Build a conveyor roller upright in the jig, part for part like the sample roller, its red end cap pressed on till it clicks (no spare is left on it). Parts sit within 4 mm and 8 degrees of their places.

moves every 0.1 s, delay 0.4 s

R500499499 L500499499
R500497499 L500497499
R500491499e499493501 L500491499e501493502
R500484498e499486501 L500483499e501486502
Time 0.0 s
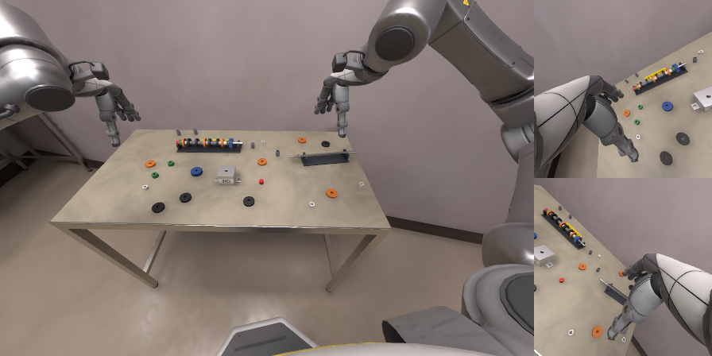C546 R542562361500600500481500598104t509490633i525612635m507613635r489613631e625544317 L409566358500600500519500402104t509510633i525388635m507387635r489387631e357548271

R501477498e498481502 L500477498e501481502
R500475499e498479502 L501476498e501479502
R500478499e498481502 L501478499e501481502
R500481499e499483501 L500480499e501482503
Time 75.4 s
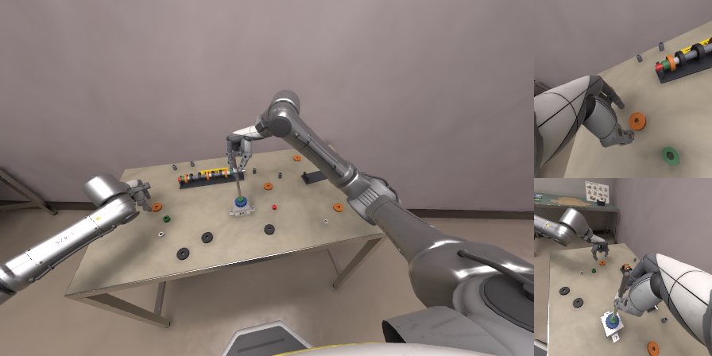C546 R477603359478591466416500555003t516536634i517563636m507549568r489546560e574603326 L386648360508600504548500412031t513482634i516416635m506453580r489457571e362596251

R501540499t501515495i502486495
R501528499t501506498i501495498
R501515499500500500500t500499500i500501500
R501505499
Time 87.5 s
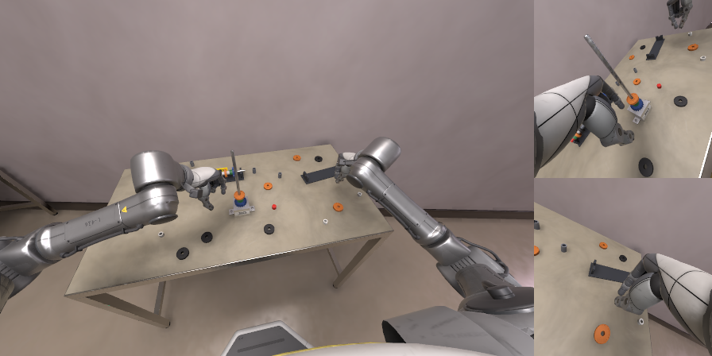C546 R569629375492600501505500600000t517540634i518561635m507547580r489544571e620616284 L462618341510599497463501407032t513482634i516416636m507453580r489457571e373593277

R451472495500483501500t500498501i500502501m500500501r500500501 L541520477
R451473495500483501500 L541520477e534521506
R451472496500483501500 L539519479
R451472496500484501500m500500501 L532515483
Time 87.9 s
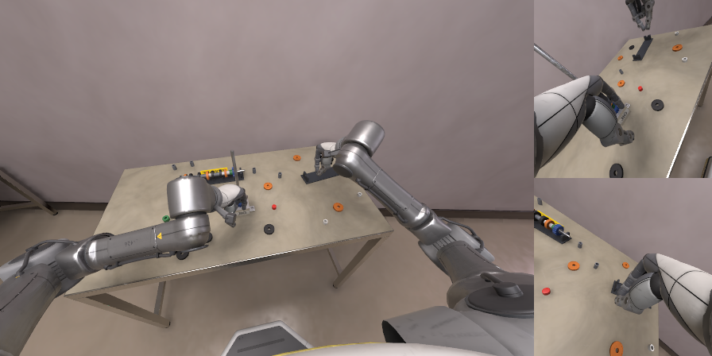C546 R546617373492600498477500597000t517542634i518559635m507547579r489544570e614612296 L482627330508600497463500407032t513482634i516416636m507453580r489457572e386605282

R451473495499484501500 L522510487
R450472495500483501500 L511505492
R450472496500483501500 L503501497
R450473495500484501500
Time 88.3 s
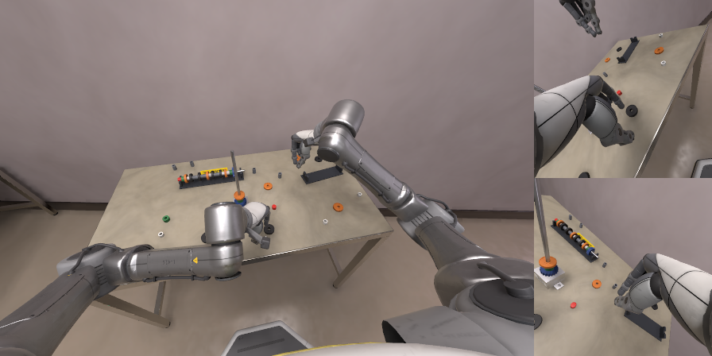C546 R525605371493600496454500589000t517540635i518561636m507547580r489544571e604606311 L499636321508600497463500407032t513482634i516416636m507453580r489457572e402615284

R451473495500484501500
R453473495500484501500
R455473494500485501500
R465477492500489501500
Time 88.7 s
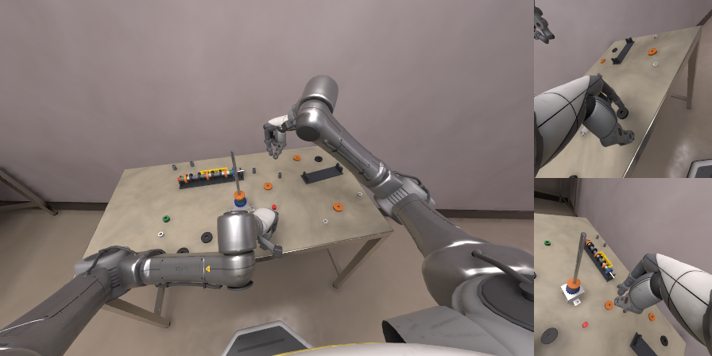C546 R504594369494600494433500575000t517540635i518561636m507547580r489544571e590598324 L504638318508600497463500407032t513482634i516416636m507453580r489457572e408618284

R478482490500494500500
R488487490
R494491492
hold
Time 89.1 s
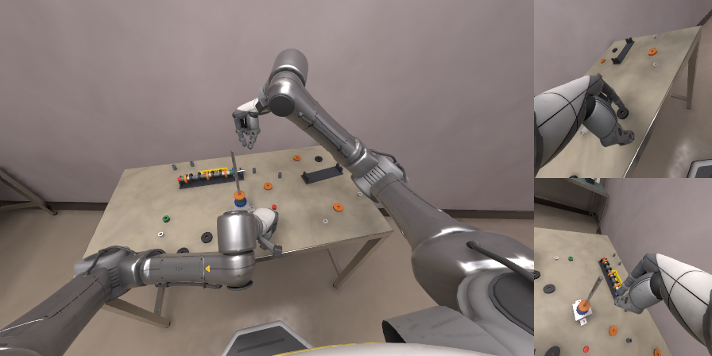C546 R484583367495600493418500558000t517540635i518561636m507547580r489544571e574588334 L504638318508600497463500407032t513482634i516416636m507453580r489457572e408618284

R499498498500500501500
hold
hold
hold
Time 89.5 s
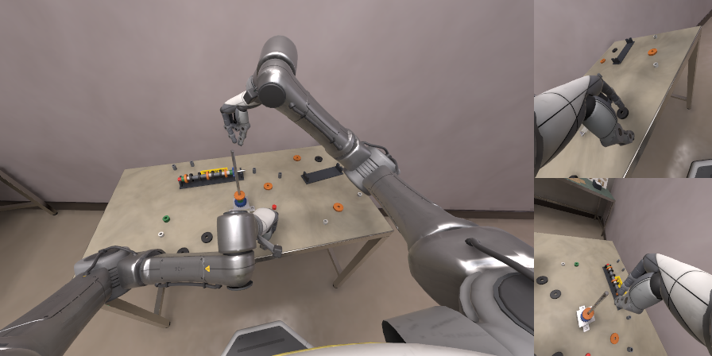C546 R479578364496600493416501555000t517540635i518561636m507547580r489544571e568584337 L504638318508600497463500407032t513482634i516416636m507453580r489457572e408618284

hold
hold
R501499498 L501500499
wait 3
Rt499497500i499503500
Rt499494500i499507500
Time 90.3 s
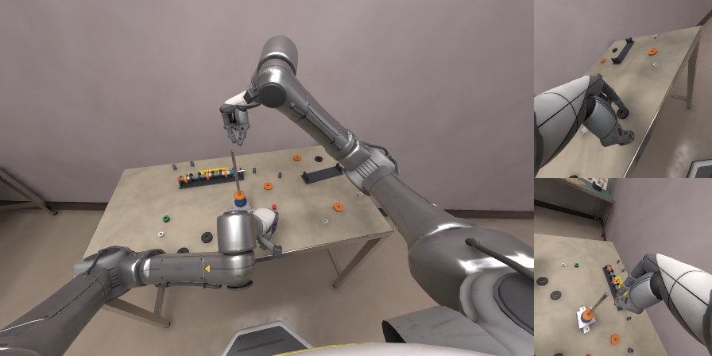C546 R479578364495600492416500555000t517540635i518561636m507547580r489544571e568584337 L504638318508600497463500407032t513482634i516416636m507453580r489457572e408618284

Rt499491500i499510500
Rt498490500i499511500
Rt498489500i499512500
Rt498489500i499511500
Ri500508500
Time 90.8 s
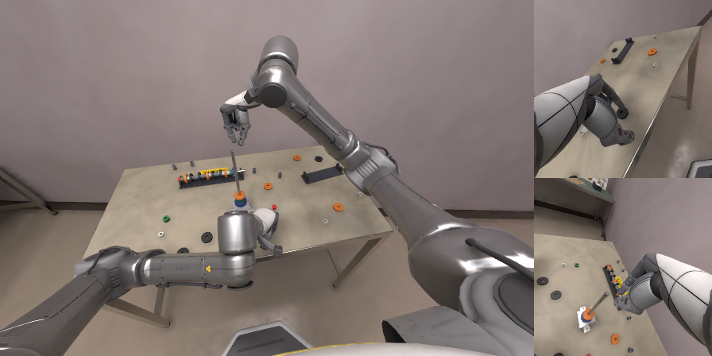C546 R480578363495600492416500555001t516537635i517563636m507547580r489544571e569584337 L504638318508600497463500407032t513482634i516416636m507453580r489457572e408618284

hold
hold
hold
hold
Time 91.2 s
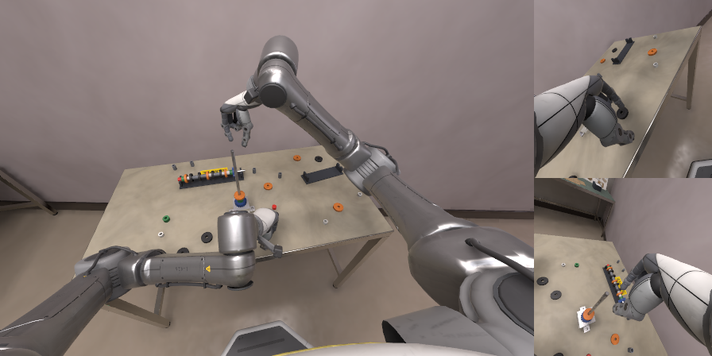C546 R480578363495600492416500555021t514525635i516577636m507547580r489544571e569584337 L504638318508600497463500407032t513482634i516416636m507453580r489457572e408618284

hold
R501498501
R504496505
R509494512
R515491521
R522494523501502500500t501506500i500496500
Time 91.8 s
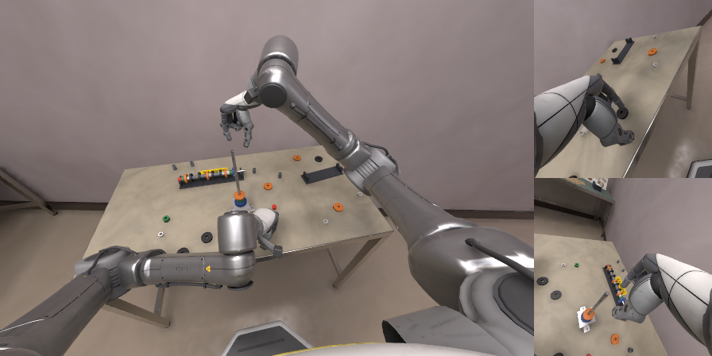C546 R480578363495600492416500555027t514521635i516581636m507547580r489544571e569584337 L504638318508600497463500407032t513482634i516416636m507453580r489457572e408618284

R529502518501506500500t501507500i500495500
R537513511500510500500i500495500e525515489
R542521504500513500500t500502500
R544526500500515500500t500506499i500494499m500500499
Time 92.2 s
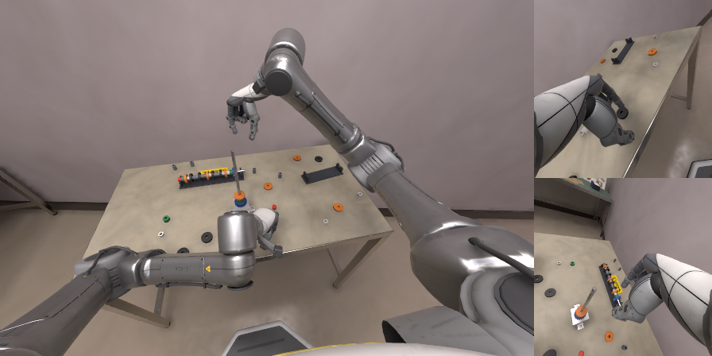C546 R485575371495600493417500555027t514521635i516581636m507547580r489544571e571582337 L504638318508600497463500407032t513482634i516416636m507453580r489457572e408618284

R544527499500516499500t500501500i499498500m500500501
R543528499500516499500t500503499i500497499m500500501
R543527499500515499500t500498500i499500500m500500501
R544527499500515499500i500499500
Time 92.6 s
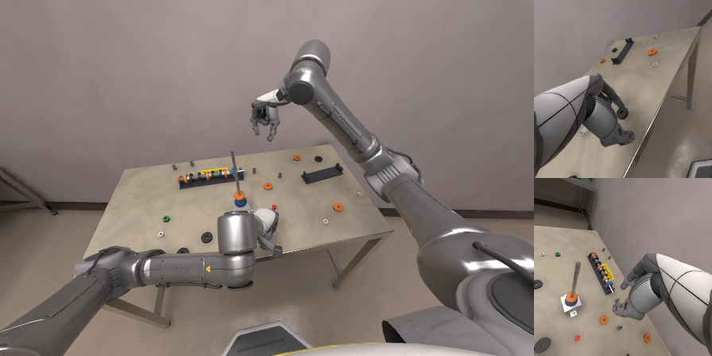C546 R501582375493600494427499568018t515527635i517576636m507547580r489544571e582587333 L504638318508600497463500407032t513482634i516416636m507453580r489457572e408618284

R544527499500515499500
R543527499500515499500
R543528499500516499500
R542527499500516499500
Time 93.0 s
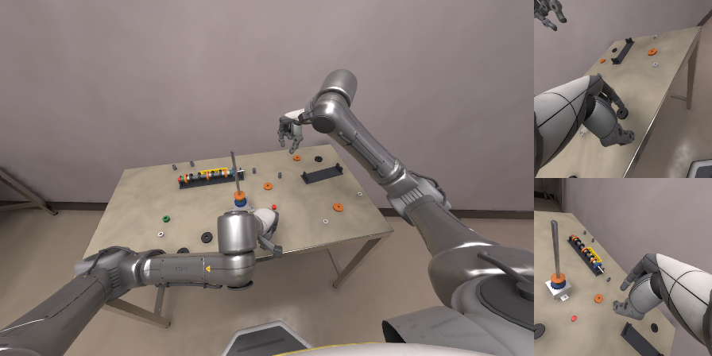C546 R520595376492600495445500583014t515529634i516573635m507547580r489544571e597597322 L504638318508600497463500407032t513482634i516416636m507453580r489457572e408618284

R542527499500515499500
R543527499500515500500e515515469
R543527499500516500500
R543527499500516499500
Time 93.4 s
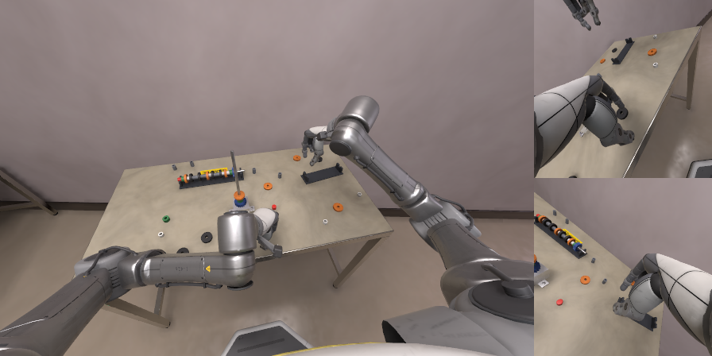C546 R540607376491600497466500594015t515528634i516573635m507547580r489544571e609604308 L504638319508600497463500407032t513482634i516416636m507453580r489457572e408618284

R543527499500515499500
R543527500500516499500
R543527500500516499500
R543527499500515499500
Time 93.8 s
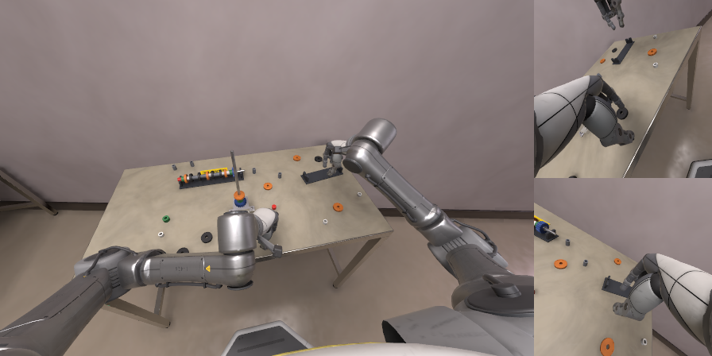C546 R559620376490600499489500599015t515528634i516573635m507547580r489544571e617611294 L504638319508600497463500407032t513482634i516416636m507453580r489457572e407618284

R543527499501516499500
R543527499501516499500
R543527500500516499500
R537524500500514499500
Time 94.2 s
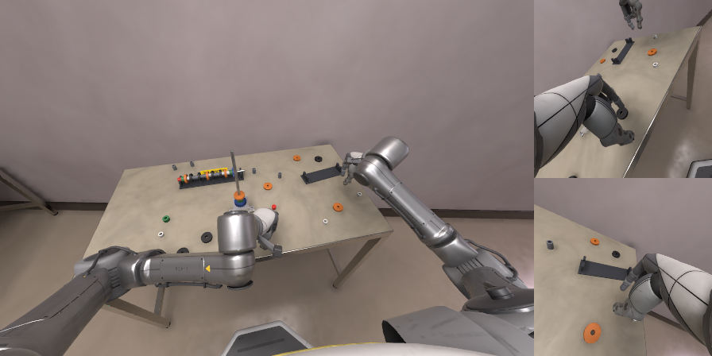C546 R578632376491600501513501599015t515528634i516573635m507547580r489544571e622615281 L504638319508600497463500407032t513482634i516416636m507453580r489457572e407618284

R528518499501510499500
R517510499501506499500
R507504499500503500500
R500500500500501500500
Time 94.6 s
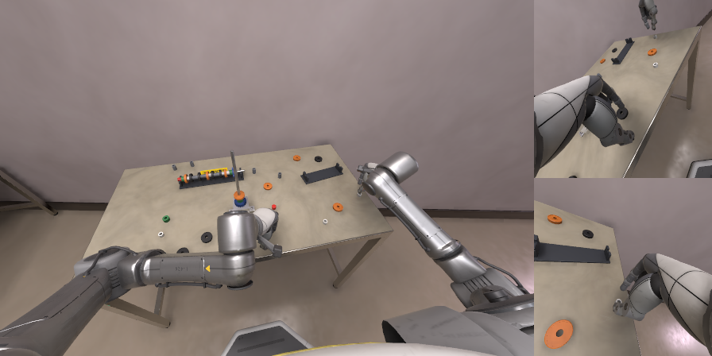C546 R595643377491600502533501594015t515528634i516573635m507547580r489544571e623618272 L504638319508600497463500407032t513482634i516416636m507453580r489457572e407618284

R499499500
hold
hold
hold
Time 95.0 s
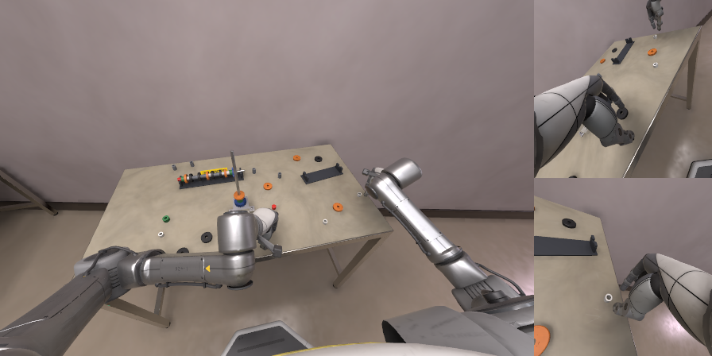C546 R604648377492600503543500590015t515528634i516573635m507547580r489544571e622620269 L504638319508600497463500407032t513482634i516416636m507453580r489457572e407618284

hold
hold
R498498499
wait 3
R497504501
R494510502
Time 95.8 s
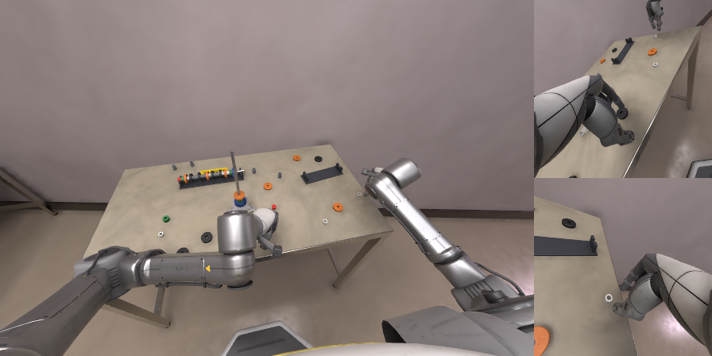C546 R604648377492600504543500590015t515528634i516573635m507547580r489544571e622620269 L504638319508600497463500407032t513482634i516416636m507453580r489457572e407618284

R492515502
R493516502
R495512501
R497507499
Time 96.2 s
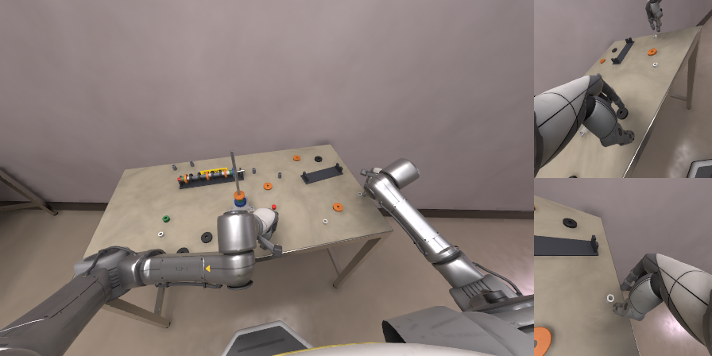C546 R603650377492600504543500590015t515528634i516573635m507547580r489544571e622620269 L504638319508600497463500407032t513482634i516416636m507453580r489457572e407618285

hold
hold
hold
Rt500502500i500498500
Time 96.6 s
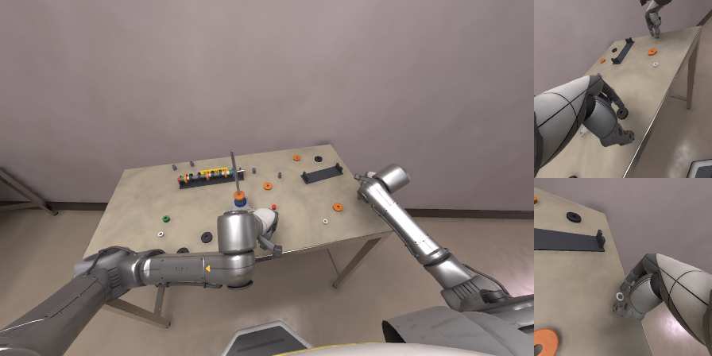C546 R601656378492600503543500590015t515528634i516573635m507547580r489544571e619623269 L504638319508600497463500407032t513482634i516416636m507453580r489457572e407618284

Rt501505500i500495500
hold
R500500499t501504500i500494500
Rt501504500i501494500
Ri501494500
Rt501504500i501493499
